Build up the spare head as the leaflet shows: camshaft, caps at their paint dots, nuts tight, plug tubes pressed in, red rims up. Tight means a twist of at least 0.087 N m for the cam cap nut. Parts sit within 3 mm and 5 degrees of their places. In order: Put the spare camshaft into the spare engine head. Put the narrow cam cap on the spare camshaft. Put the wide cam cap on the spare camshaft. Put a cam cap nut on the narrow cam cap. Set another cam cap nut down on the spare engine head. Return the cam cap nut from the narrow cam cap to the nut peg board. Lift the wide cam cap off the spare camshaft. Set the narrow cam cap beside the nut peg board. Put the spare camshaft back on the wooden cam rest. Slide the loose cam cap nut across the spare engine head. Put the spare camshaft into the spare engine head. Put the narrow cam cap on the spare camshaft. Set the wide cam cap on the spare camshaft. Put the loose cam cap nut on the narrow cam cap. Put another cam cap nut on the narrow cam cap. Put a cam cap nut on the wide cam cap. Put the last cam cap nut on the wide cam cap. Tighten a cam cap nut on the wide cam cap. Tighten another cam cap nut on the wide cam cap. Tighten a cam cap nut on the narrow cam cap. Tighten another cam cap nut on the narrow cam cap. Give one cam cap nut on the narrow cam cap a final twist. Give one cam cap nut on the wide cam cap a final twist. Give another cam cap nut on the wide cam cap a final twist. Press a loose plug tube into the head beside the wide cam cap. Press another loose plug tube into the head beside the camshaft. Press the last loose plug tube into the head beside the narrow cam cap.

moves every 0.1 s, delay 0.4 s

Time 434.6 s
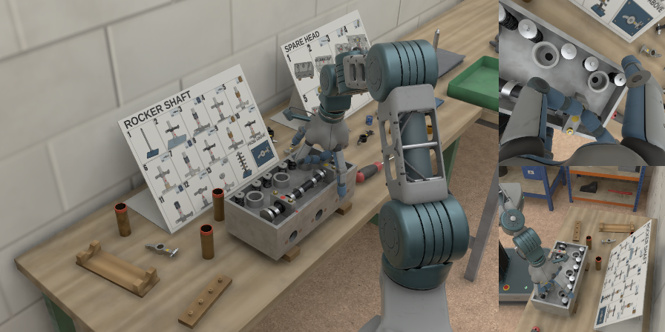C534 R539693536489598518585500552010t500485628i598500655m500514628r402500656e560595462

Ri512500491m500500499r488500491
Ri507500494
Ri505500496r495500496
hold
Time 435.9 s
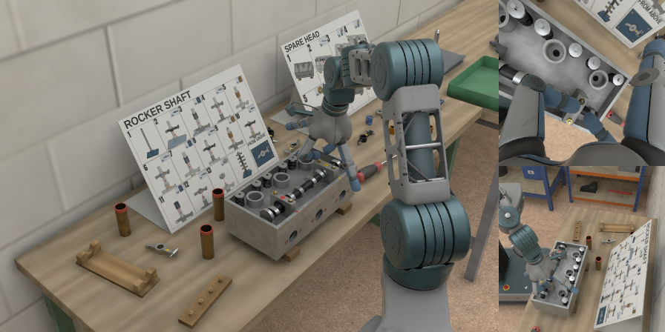C534 R541688534486598515573500568014t500483628i624500639m500517627r376500639e564594460

R506503494501481502500
R503505496501489502500
R502504499500496501500
hold
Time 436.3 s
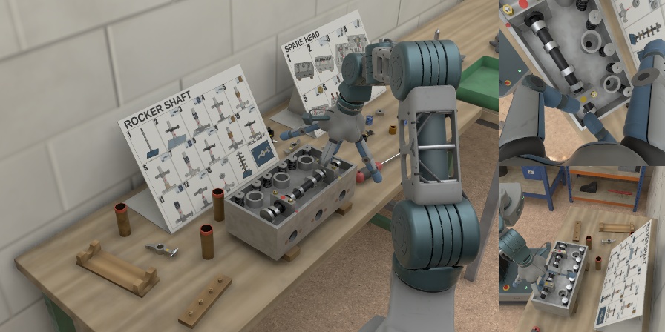C534 R545687530477597507533501594014t500483628i624500639m500517627r376500638e571595461

R500500500500500500500
hold
hold
R499505499
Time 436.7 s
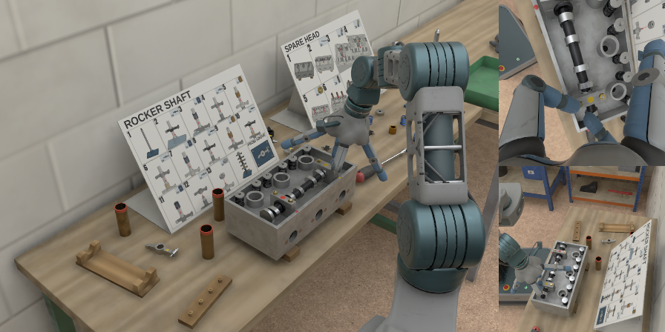C534 R547689529474597505519500598014t500483628i624500639m500517627r376500638e573596462

R499509499
R499510500500499500500
R500508500
R500505500
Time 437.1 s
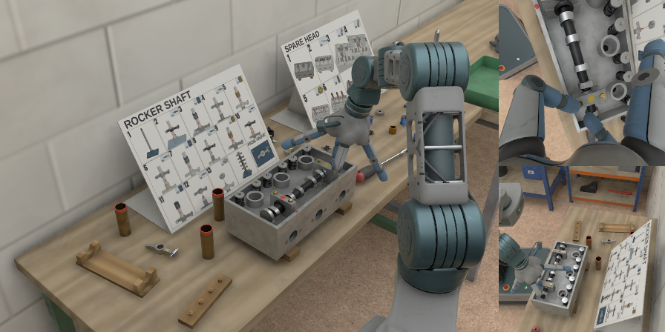C534 R547690528474597505519500598014t500483628i624500639m500517627r376500638e573596462

hold
hold
Rt500505500m500495500
hold
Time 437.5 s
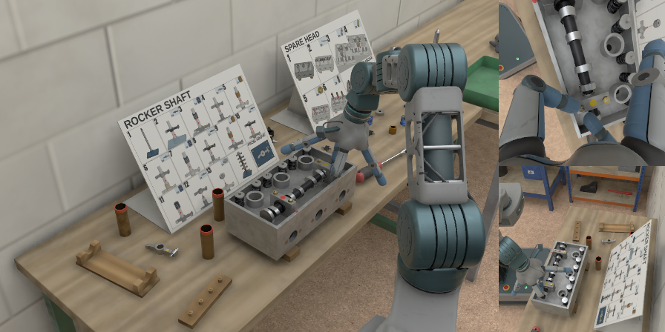C534 R546693528474597505518500598014t500483628i624500639m500517627r376500638e573597463

Rt500505500m500495500
Rt500505500m500495500
Rt500505500m500495500
Rt500503500m500495500
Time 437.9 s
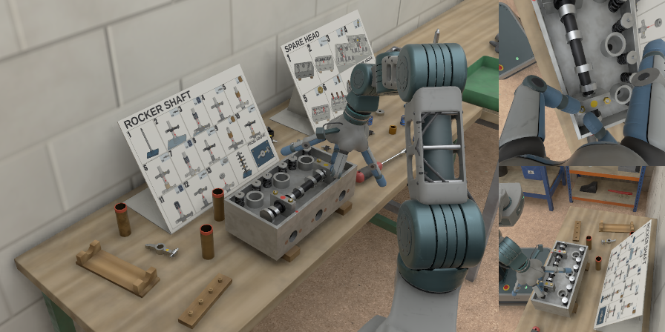C534 R546693528474597505518500598006t500488628i624500639m500513627r376500638e573597463

R500501500t500502497m500497496
Rt500506493i497500502m500491490r503500503
Rt500509489i494500505m500487484r506500505
Rt500510490i493500506m500486485r507500506
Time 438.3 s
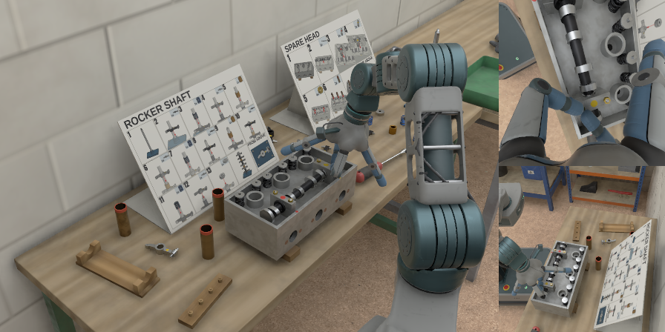C534 R547693528474596505518500598001t500490629i624500639m500510629r376500638e573597463

Ri493500505m500485485r507500505
Ri493500505r507500505
Ri493500505r507500505
Ri493500505r507500505
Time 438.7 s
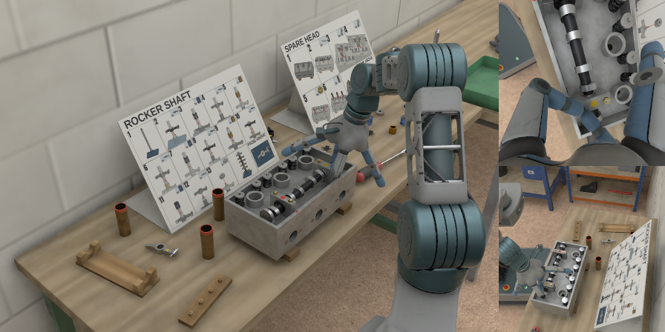C534 R546693528474597505518500598002t500490628i619500643m500511628r381500643e573597463

Ri493500505r507500505
Ri493500504r507500504
Ri493500504r507500504
hold
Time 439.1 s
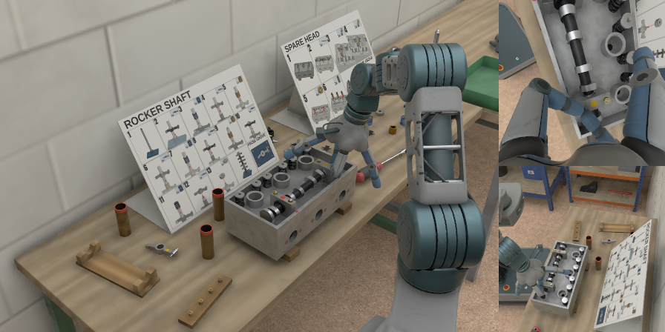C534 R546693528474597505518500598001t500490628i611500648m500511628r389500648e573597463

Ri494500503r506500503
hold
hold
Ri497500501m500485484r503500501
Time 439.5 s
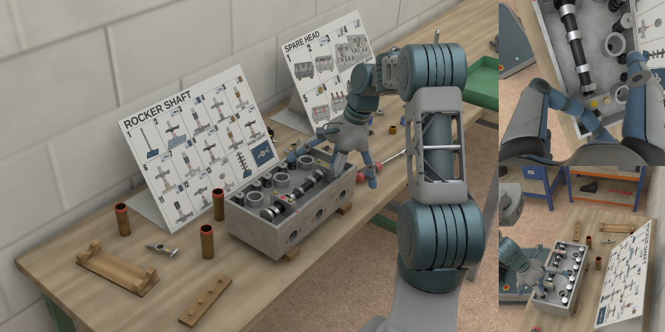C534 R546693528474597505518500598001t500490628i603500653m500511628r397500653e573597463

hold
hold
hold
hold
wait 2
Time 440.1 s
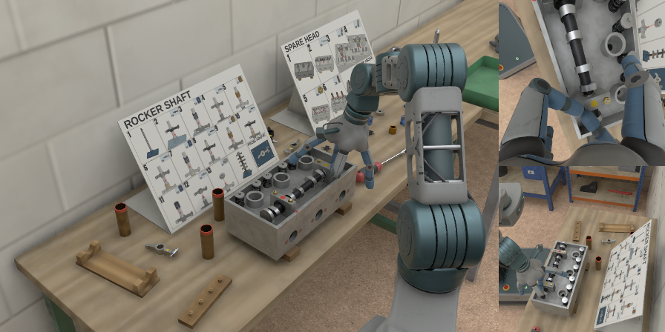C534 R546693528474597505518500598001t500490628i597500656m500511628r403500656e573597463

R500501500500507500500
R500501500500513500500
R500501500500515500500
R500501500500515500500
R500501500500515500500
R500500500500516500500
R500500500500516500500
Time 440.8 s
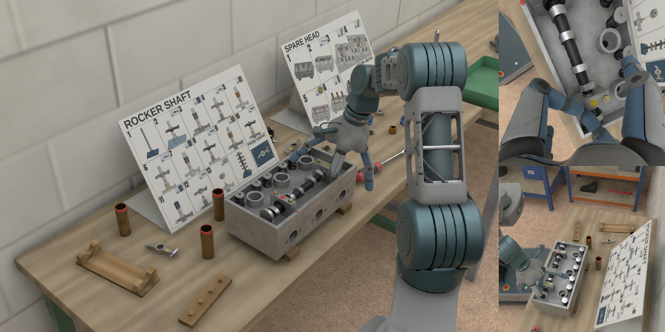C534 R546693528475597509532500595001t500490628i597500656m500511628r403500656e572595461

R500501500500515500500e499497495
R500501500500515500500
R500500500500515500500
R500500500499515500500
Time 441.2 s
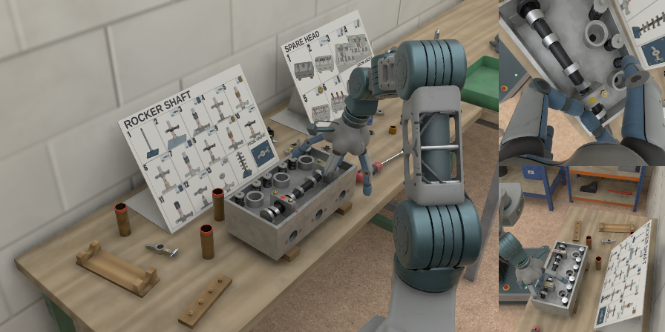C534 R547693529478597514553500585001t500490628i597500656m500511628r403500656e570593459

R500501500500515500500
R500501500500516500500
R500500500500515500500
R500500500500509500500
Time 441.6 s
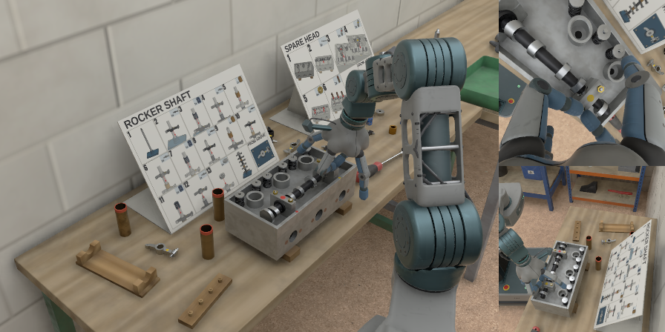C534 R547693529482597519572500569001t500490628i597500656m500511628r403500656e569592457

hold
hold
Rt500507493m500488488
Rt500503498m500496496
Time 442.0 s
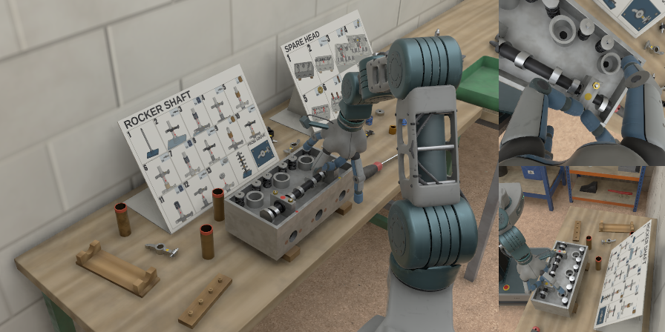C534 R547693529486597522583500556002t500490628i597500656m500511628r403500656e567591455

Rt500499500m500501500
Rt500496500m500504500
Rt500494500m500506500
Rt500494500i512500493r488500493
Ri518500490r485500492
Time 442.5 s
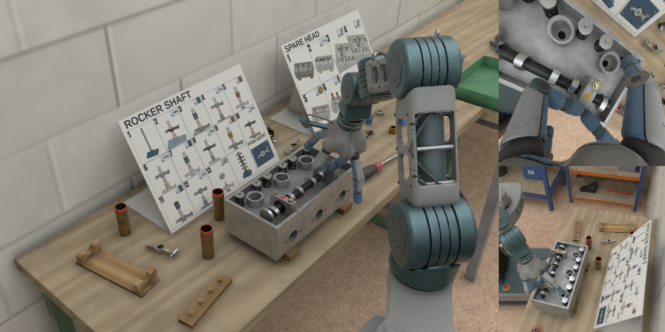C534 R547693529486597522582500557002t500490628i597500656m500511628r403500656e567591455

Ri516500490r481500488
Ri516500489r485500490
Rr488500491
Ri509500493
